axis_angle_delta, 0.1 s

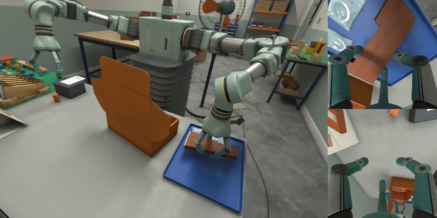R 568 -258 199, 18 18 -97, -81 59 -4, 73, tips 0 -45 147, 38 22 147, -38 22 147. L 479 456 63, 0 0 -100, 27 96 0, 61, tips 0 32 145, 50 -28 146, -26 -8 143. Base. Camera 917 475 476, -75 -37 -55, -49 87 8

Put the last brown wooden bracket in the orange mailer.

right position: 0.0 0.0 0.0; gripper: 7.4; thumb: 0.0 0.0 0.0; index: 0.0 0.0 0.0; middle: 0.0 0.0 0.0
left position: 0.2 -1.9 3.1; rotation: -0.05 0.06 -1.00 1.0; gripper: 4.6; thumb: 0.0 -1.1 -0.4; index: -3.2 2.4 -0.8; middle: 1.6 -0.7 -0.4
base: 0.0 0.0 0.0
